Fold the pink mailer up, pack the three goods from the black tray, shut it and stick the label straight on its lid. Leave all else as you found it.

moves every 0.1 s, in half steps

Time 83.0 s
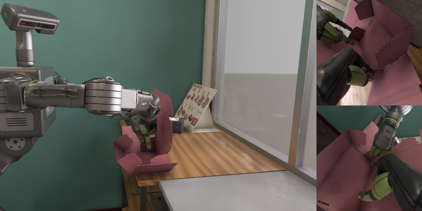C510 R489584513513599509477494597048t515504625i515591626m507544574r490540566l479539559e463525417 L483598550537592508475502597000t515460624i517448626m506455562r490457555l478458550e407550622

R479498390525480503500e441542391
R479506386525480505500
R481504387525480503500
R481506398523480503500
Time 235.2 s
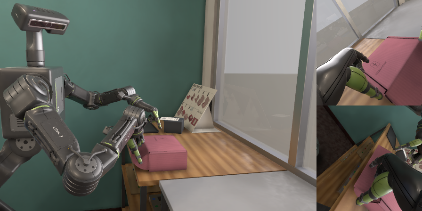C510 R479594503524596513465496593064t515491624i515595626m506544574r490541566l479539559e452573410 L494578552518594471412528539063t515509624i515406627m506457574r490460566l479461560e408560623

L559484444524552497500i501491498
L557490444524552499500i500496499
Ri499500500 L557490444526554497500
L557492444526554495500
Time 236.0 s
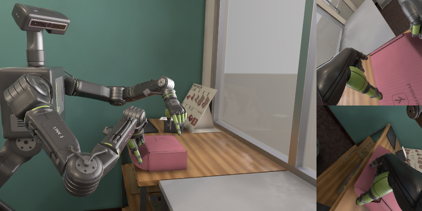C510 R479595503524596513465496593064t515491624i515596626m506544574r490541566l479539559e452573410 L518575529509600497467506594067t515509624i515397625m506457574r490460566l479461560e449547589

Ri500501500 L570532493508518497500
Ri500499500 L553532505506510497500
Ri500498501 L523514505
Ri500497501 L505502505
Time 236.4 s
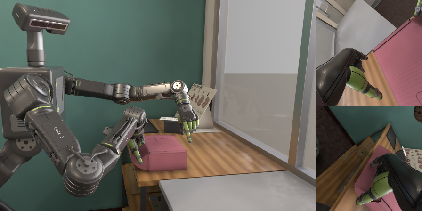C510 R479595502524596514465496593065t515491624i515597626m506544574r490541566l479539559e452573410 L531581526510600501481500598067t515509624i515397625m506457574r490460566l479461560e455542575

hold
Ri500497500
Ri500498500
hold
L496498503
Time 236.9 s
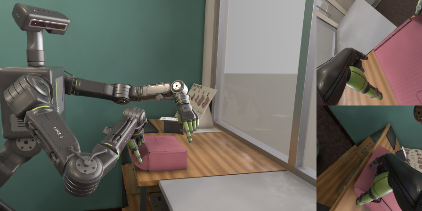C510 R479595503524596514465496593064t515491624i515596626m506544574r490541566l479539559e452573410 L531581527511599502480501598067t515509624i515397625m506457574r490460566l479461560e455542575

Ri500497501
L496498503
Ri500496501
hold
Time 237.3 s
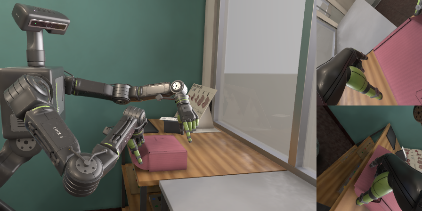C510 R479595503524596514465496593064t515491624i515595626m506544574r490541566l479539559e452573410 L531581527511599502480500598067t515509624i515397625m506457574r490460566l479461560e454543576

L498502502
L498522502500498500500
L498544502
Ri500497500 L499554504500498500500
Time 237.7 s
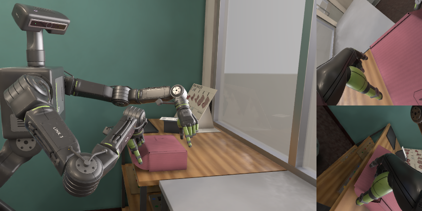C510 R479595503524596514465496593064t515491624i515595626m506544574r490541566l479539559e452573410 L531588527510599502479500598067t515509624i515397625m506457574r490460566l479461560e454545575

L498552502500496500500
Ri500498500 L490536499
L482518498
Ri500497501 L486506500
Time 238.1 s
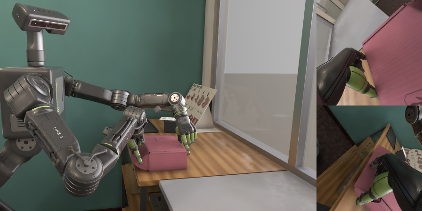C510 R479595503524596514465495593064t515491624i515595626m506544574r490541566l479539559e452573410 L529595527510599502478500597067t514509624i515397625m506457574r490460566l479461560e452551577

hold
Ri500496501 L496500501
hold
R498500500498500498500 Lt503500500
R498504500498506486500
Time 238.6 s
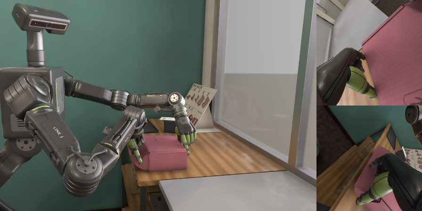C510 R479594503526596513465496594063t515491624i516595627m506544574r490541566l479539559e452573410 L529595527510599502478500598067t513509624i515397625m506457574r490460566l479461560e452551577

R500508500497514476500i500497500 Lt504501500
R502510498496516470500
R504512497498514468500 Lt504501500
R508514499502510467500 Lt505500500
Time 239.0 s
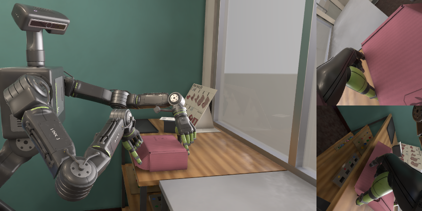C510 R480596502547588510474503596064t515491624i516596626m506544574r490541566l479539559e449575407 L529595527510599502478500597068t513510624i514397625m506457574r490460566l479461560e452551577

R510518501504508465500 Li501500500
R514518502504506465500i498494501 Lt505500500
R516518502504504465500i498493501
R516516502505504465500 Lt505501500
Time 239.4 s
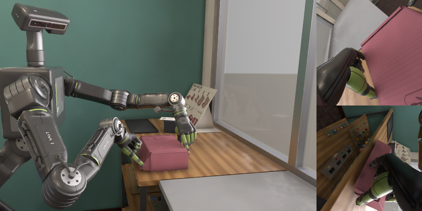C510 R482599503565576512476505597064t515491624i516596626m506544574r490541566l479539559e442578404 L529595527510599502478500597067t514509624i514398625m506457574r490460566l479461560e452551577

R516514502505504465500i498493501
R518512502505504465500 Li502498500
R520510501504506465500
R521506503503514473500 Lt505500500
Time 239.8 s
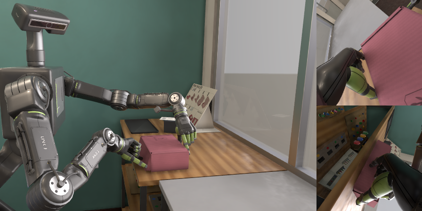C510 R486601503582555514479507598064t515491624i516595626m506544574r490541566l479539559e434583403 L529595527510599502477500597068t514510623i514397624m506457574r490460566l479461560e452551577

R521502505500522484500i498493501 Lt505499500
R517500504499518492500 Lt506498500
Ri497494501 Lt506497500
Li503500500
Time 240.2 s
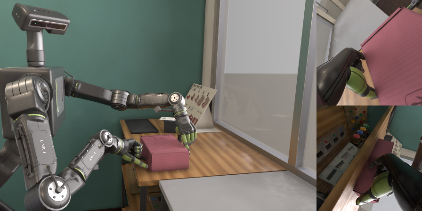C510 R487602504585552507487507599063t515491624i516594627m506544574r490541566l479539559e430588407 L529595528510599502477501597066t516507623i514397624m506457574r490460566l479461560e452551577

hold
R508496499
Ri498496500 Lt503499501
Ri498497500 Li503498500
R493490493i497498500 L500490500
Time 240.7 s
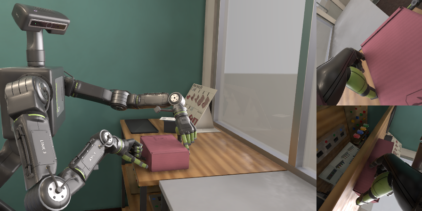C510 R487602504585552507487508599063t515491624i515594627m506544574r490541566l479539559e430588407 L529595528510600502477501597065t517507624i515398625m506457574r490460566l479461560e452551577

R470484484i497498500 L510476501
R470462472 L512446502t501499500
R495428458503502504500i502508499 L501420506t497503500i499500500e509456509
R512414454507502521500i502510498e555428456 L483420520t496504500i498500500
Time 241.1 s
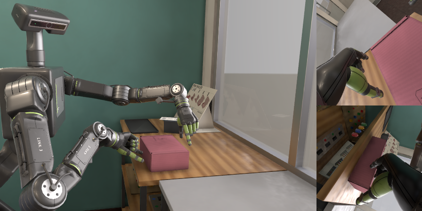C510 R484591496584554507489506599064t515491624i514596626m506544574r490541566l479539559e430584401 L530582528510599502478500597066t518508624i517397625m506457574r490460566l479461560e454544576

R513418462510504545500i502509498e569416461 L465442543500498500500
R510428470514504559500 L453460559498496500500
R507440479515504565500 L445472570498496500500
R510452485517506566500 L439480573
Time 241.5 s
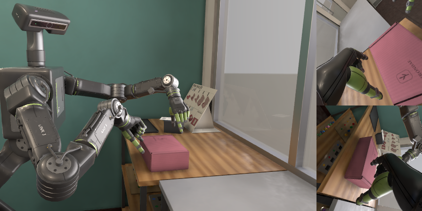C510 R485578490554583512493490599067t515491624i515602625m506544574r490541566l479539559e442567394 L520575542511599502475501597067t516509624i515397625m506457574r490460566l479461560e448544592

R519458487517506568500 L439482575498498500500
R525464489517504568500 L439482575498496502500
R527466490517504566500 L439482575500496502500
R519472493513504553500 L451486559e454494550
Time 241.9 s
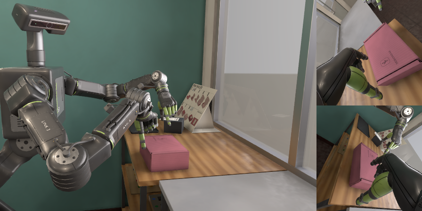C510 R489570488509597524505476597067t515491624i515603625m506544574r490541566l479539559e449562396 L508571558511599502473501596067t516509624i515397625m506457574r490460566l479461560e436547608

R508484497508502527500 L474492530
hold
R498498498500500500500
hold
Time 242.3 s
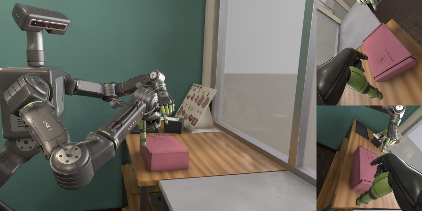C510 R489569488502597526507474596067t515491624i515603625m506544574r490541566l479539559e450562397 L506571560510599502473501596067t516509624i515397625m506457574r490460566l479461560e433546612

hold
hold
Li501500500m500500503
Lt500501500i503499500m499497519
Lt500502499i506498499m498476541
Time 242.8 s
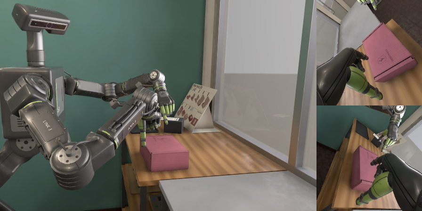C510 R489569488502597526507474596067t515491624i515603625m506544574r490541566l479539559e450562398 L506571560510599502473501596067t515510624i517398625m506457580r490460566l479461560e433546612

Lt500503499i507496499m499453544
Lm501442530
Lm502464511
Lm501479501
